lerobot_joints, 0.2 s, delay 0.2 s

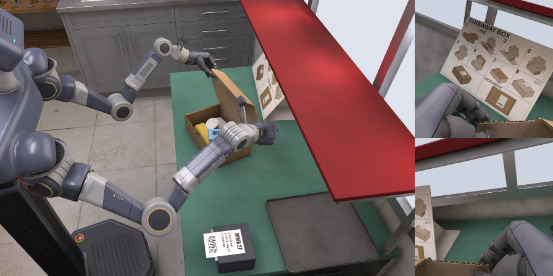R joints 30 68 -50 62 58 -52 54, 741 -148 208, 27 71 -65, 93 -36 0, 0, tips 15 37 123, 17 49 124, 3 52 125, -14 51 122, -27 49 109. L joints 7 51 6 75 20 -72 38, 712 207 206, 39 -66 -65, -86 -51 0, 0, tips 15 -41 123, 21 -52 125, 5 -56 125, -12 -57 121, -28 -52 109. Torso joints 581. Base. Camera 278 -834 982, 25 65 -72, 93 -37 -1
{"right_j1.pos": 29.6, "right_j2.pos": 67.9, "right_j3.pos": -50.2, "right_j4.pos": 62.1, "right_j5.pos": 57.8, "right_j6.pos": -51.6, "right_j7.pos": 53.6, "right_grip.pos": 0, "right_thumb_x.pos": 14.6, "right_thumb_y.pos": 37.4, "right_thumb_z.pos": 123.5, "right_index_x.pos": 17.5, "right_index_y.pos": 49.3, "right_index_z.pos": 124.2, "right_middle_x.pos": 3.0, "right_middle_y.pos": 52.4, "right_middle_z.pos": 124.8, "right_ring_x.pos": -13.5, "right_ring_y.pos": 50.7, "right_ring_z.pos": 122.3, "right_little_x.pos": -27.2, "right_little_y.pos": 49.1, "right_little_z.pos": 109.5, "left_j1.pos": 7.3, "left_j2.pos": 51.5, "left_j3.pos": 5.6, "left_j4.pos": 74.6, "left_j5.pos": 20.4, "left_j6.pos": -72.0, "left_j7.pos": 38.5, "left_grip.pos": 0, "left_thumb_x.pos": 15.5, "left_thumb_y.pos": -41.1, "left_thumb_z.pos": 123.3, "left_index_x.pos": 21.4, "left_index_y.pos": -52.5, "left_index_z.pos": 124.8, "left_middle_x.pos": 4.8, "left_middle_y.pos": -56.4, "left_middle_z.pos": 125.1, "left_ring_x.pos": -12.4, "left_ring_y.pos": -56.5, "left_ring_z.pos": 120.5, "left_little_x.pos": -27.7, "left_little_y.pos": -52.0, "left_little_z.pos": 109.2, "t1.pos": 581.0, "forward.pos": 0.0, "left.pos": 0.0, "turn_left.pos": 0.0}

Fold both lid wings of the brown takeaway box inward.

{"right_j1.pos": 28.9, "right_j2.pos": 65.1, "right_j3.pos": -54.0, "right_j4.pos": 76.3, "right_j5.pos": 32.0, "right_j6.pos": -62.0, "right_j7.pos": 86.8, "right_grip.pos": 0, "right_thumb_x.pos": 19.0, "right_thumb_y.pos": 65.0, "right_thumb_z.pos": 110.4, "right_index_x.pos": 19.4, "right_index_y.pos": 34.7, "right_index_z.pos": 118.5, "right_middle_x.pos": 4.1, "right_middle_y.pos": 44.4, "right_middle_z.pos": 120.4, "right_ring_x.pos": -11.4, "right_ring_y.pos": 43.9, "right_ring_z.pos": 119.9, "right_little_x.pos": -27.2, "right_little_y.pos": 49.0, "right_little_z.pos": 109.5, "left_j1.pos": -0.1, "left_j2.pos": 46.8, "left_j3.pos": 2.9, "left_j4.pos": 85.9, "left_j5.pos": -0.9, "left_j6.pos": -75.6, "left_j7.pos": 61.3, "left_grip.pos": 0, "left_thumb_x.pos": 19.0, "left_thumb_y.pos": -67.0, "left_thumb_z.pos": 110.7, "left_index_x.pos": 19.4, "left_index_y.pos": -37.5, "left_index_z.pos": 117.8, "left_middle_x.pos": 4.9, "left_middle_y.pos": -47.1, "left_middle_z.pos": 120.8, "left_ring_x.pos": -11.7, "left_ring_y.pos": -53.1, "left_ring_z.pos": 119.6, "left_little_x.pos": -27.7, "left_little_y.pos": -52.0, "left_little_z.pos": 109.2, "t1.pos": 580.9, "forward.pos": 0.1, "left.pos": -0.1, "turn_left.pos": 0.0}
